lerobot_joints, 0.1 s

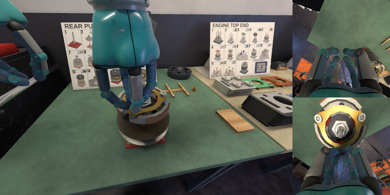R joints 106 26 -95 115 -83 65 94, 300 -10 153, -1 0 -100, -98 -22 1, 8, tips 0 -10 123, 11 0 123, 0 11 123, -11 0 123. L joints 126 51 -127 122 -65 46 63, 371 181 188, -1 -1 -100, 99 -13 0, 18, tips 0 15 123, 15 0 123, 0 -16 124, -15 0 123. Torso joints 465. Base. Head -9 38. Camera 162 -14 270, 78 -13 -62, -16 -99 0
{"right_j1.pos": 105.6, "right_j2.pos": 26.2, "right_j3.pos": -95.0, "right_j4.pos": 115.3, "right_j5.pos": -82.6, "right_j6.pos": 64.7, "right_j7.pos": 93.8, "right_grip.pos": 7, "right_thumb_x.pos": 0.0, "right_thumb_y.pos": -10.4, "right_thumb_z.pos": 122.6, "right_index_x.pos": 11.1, "right_index_y.pos": 0.0, "right_index_z.pos": 122.8, "right_middle_x.pos": 0.0, "right_middle_y.pos": 11.4, "right_middle_z.pos": 122.8, "right_ring_x.pos": -10.9, "right_ring_y.pos": 0.0, "right_ring_z.pos": 122.7, "left_j1.pos": 125.7, "left_j2.pos": 51.1, "left_j3.pos": -127.2, "left_j4.pos": 121.9, "left_j5.pos": -65.4, "left_j6.pos": 46.0, "left_j7.pos": 62.8, "left_grip.pos": 14, "left_thumb_x.pos": 0.0, "left_thumb_y.pos": 15.5, "left_thumb_z.pos": 123.3, "left_index_x.pos": 15.1, "left_index_y.pos": 0.0, "left_index_z.pos": 123.0, "left_middle_x.pos": 0.0, "left_middle_y.pos": -16.0, "left_middle_z.pos": 123.7, "left_ring_x.pos": -15.4, "left_ring_y.pos": 0.0, "left_ring_z.pos": 122.7, "t1.pos": 464.6, "forward.pos": 0.0, "left.pos": 0.0, "turn_left.pos": 0.0, "pan.pos": -9.3, "tilt.pos": 38.0}

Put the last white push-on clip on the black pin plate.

{"right_j1.pos": 105.3, "right_j2.pos": 26.0, "right_j3.pos": -95.3, "right_j4.pos": 115.1, "right_j5.pos": -83.0, "right_j6.pos": 64.5, "right_j7.pos": 93.8, "right_grip.pos": 0, "right_thumb_x.pos": 0.0, "right_thumb_y.pos": -4.4, "right_thumb_z.pos": 119.8, "right_index_x.pos": 2.0, "right_index_y.pos": -1.0, "right_index_z.pos": 117.9, "right_middle_x.pos": 0.0, "right_middle_y.pos": 2.3, "right_middle_z.pos": 118.1, "right_ring_x.pos": -1.8, "right_ring_y.pos": -1.0, "right_ring_z.pos": 117.9, "left_j1.pos": 125.7, "left_j2.pos": 51.1, "left_j3.pos": -127.2, "left_j4.pos": 121.9, "left_j5.pos": -65.4, "left_j6.pos": 46.0, "left_j7.pos": 62.8, "left_grip.pos": 14, "left_thumb_x.pos": 0.0, "left_thumb_y.pos": 14.8, "left_thumb_z.pos": 123.3, "left_index_x.pos": 14.8, "left_index_y.pos": 0.0, "left_index_z.pos": 123.8, "left_middle_x.pos": 0.0, "left_middle_y.pos": -16.1, "left_middle_z.pos": 123.7, "left_ring_x.pos": -15.8, "left_ring_y.pos": 0.0, "left_ring_z.pos": 122.4, "t1.pos": 464.6, "forward.pos": -0.1, "left.pos": 0.0, "turn_left.pos": 0.0, "pan.pos": -9.3, "tilt.pos": 38.0}
